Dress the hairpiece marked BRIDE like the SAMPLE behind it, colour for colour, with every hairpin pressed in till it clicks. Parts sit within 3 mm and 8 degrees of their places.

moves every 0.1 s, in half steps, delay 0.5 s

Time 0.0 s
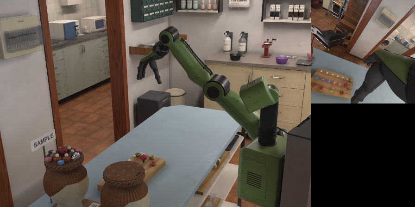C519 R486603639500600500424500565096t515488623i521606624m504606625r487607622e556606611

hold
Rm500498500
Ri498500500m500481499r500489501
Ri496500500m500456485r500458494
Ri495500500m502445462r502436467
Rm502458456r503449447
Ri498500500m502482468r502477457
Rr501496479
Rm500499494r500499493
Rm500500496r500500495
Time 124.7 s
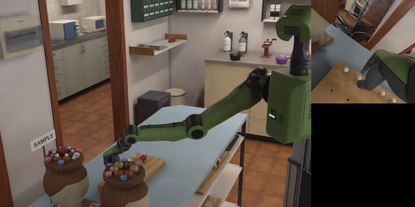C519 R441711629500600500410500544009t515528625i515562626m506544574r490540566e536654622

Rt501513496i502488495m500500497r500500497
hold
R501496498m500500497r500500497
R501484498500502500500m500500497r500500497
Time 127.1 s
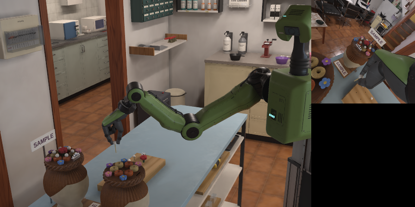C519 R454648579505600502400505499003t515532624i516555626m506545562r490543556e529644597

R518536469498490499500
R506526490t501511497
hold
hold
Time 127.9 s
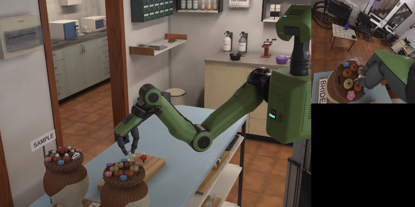C519 R469646551503600504408505460003t517533624i516556626m506545562r490543556e535648581

R500502500
hold
hold
Rt500511497
hold
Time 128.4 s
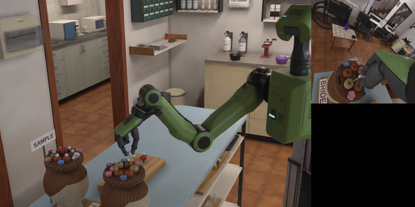C519 R469646551503600504408505460003t517532624i516556626m506545562r490543556e535648581

R505502499501498503500
R514504497500494504500
R518506497499494506500
R516508496498494508500
R509510496
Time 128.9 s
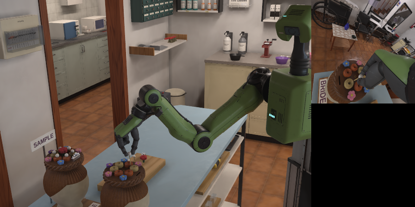C519 R469647551503600504408505460003t516532624i516556626m506545562r490543556e536648581

R504514498
R500516500500500500500
R500518500
R500516500
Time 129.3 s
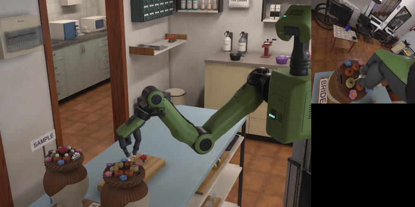C519 R471648550499600504410501457003t516532624i516556626m506545562r490543556e539652581

R500516500
R500514500
hold
hold
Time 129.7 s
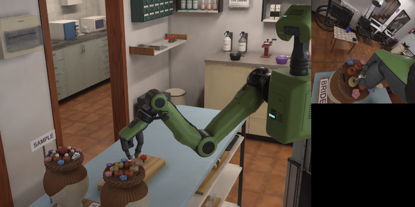C519 R472651550498600503410499456003t516532624i516556626m506545562r490543556e540655581

hold
R500506500
R500512500
hold
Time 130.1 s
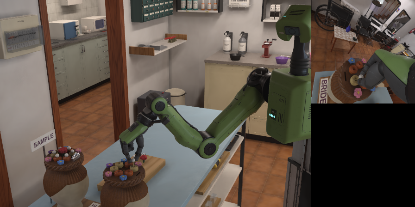C519 R472654550498600503410499456003t515532624i516556626m506545562r490543556e541656582

hold
hold
hold
Rt501508498i502491497
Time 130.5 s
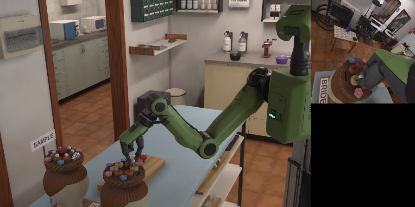C519 R472654550498600503410499456003t515532624i516556626m506545562r490543556e542656582

R500502500t500503499i500497499
Rt500499500i500501500
Rt500498500i499502500
Rt500497500i500503500
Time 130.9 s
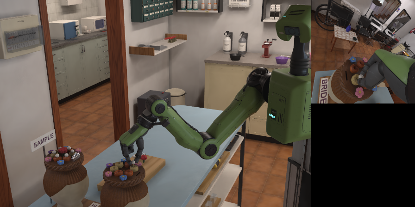C519 R472655550498600503410499456003t515532624i516556626m506545562r490543556e542657582

Rt500496500i499504500
hold
Rt500499500i499505499m500499505r500498504
Rt500502500m500499504r500497506
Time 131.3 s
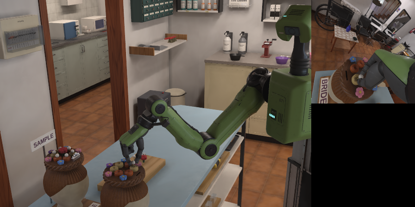C519 R472656550498600503410499456005t515531624i516558626m506545562r490543556e542657582

Rm500499508r500497507
R500498500i500501500m500500505r500499506
R502484501
R506470501i500499500m500500502r500501503
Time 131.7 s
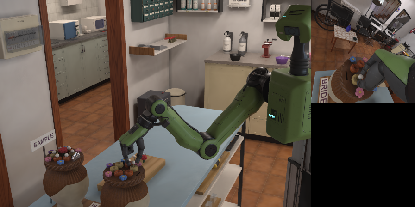C519 R472656550498600503410499456010t515527624i515562626m506545563r490542556e542657582

R518472506m500500502
R528482507500498500500m500500502
R522492506m500500502
R510498503
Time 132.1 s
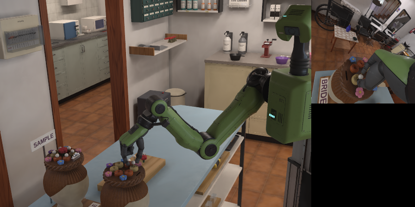C519 R472654550498600503410499456009t515530624i515564625m507544571r490540564e542656582

Rm500500502
hold
hold
R500504500
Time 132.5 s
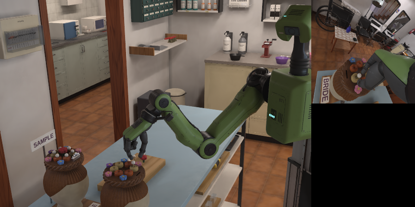C519 R477650551497600503410499456009t515530624i515564625m507544573r490540566e542656582

R500510500
R500518500
R500522500
R502530501
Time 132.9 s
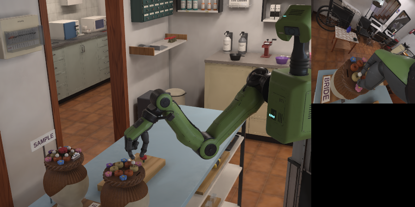C519 R477650551498600503410499456009t515530624i515564625m507544575r490540566e542656582

R502536501
R499528502
hold
Ri500502501
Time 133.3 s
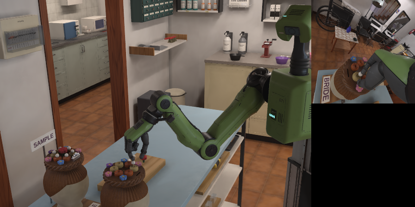C519 R477652551497600503410498456008t515530624i516563625m507544575r490540566e543658582

hold
R499518502t500495500i499508501
R501500503t500492500i499513501
R494478510500504496500i499515501
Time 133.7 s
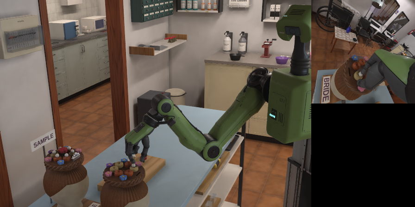C519 R477655551495600502410497456008t515530624i515562625m507544575r490540566e545660583

R469464537498522496500
R447464566495540497500i501500500
R433494588493550496500i500496500
R425526599493552496500
R426550600496548495500
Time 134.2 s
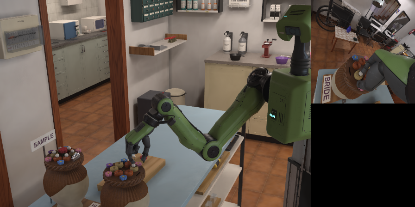C519 R476653552497600503410499457020t515523624i515573626m507544575r490540566e543658583

R433562600497544498500i500499500
R443572599498540499500
R452576600500538500500
R460580602500534500500
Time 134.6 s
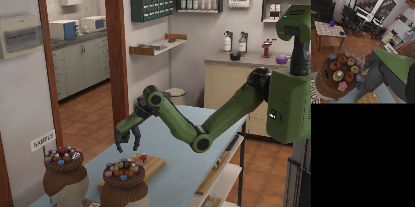C519 R463651569501600499401501489022t515522624i515573626m507544575r490540566e535653594

R468582604502532501500
R475582604502530501500
R484582605502528501500
R490582606503526502500
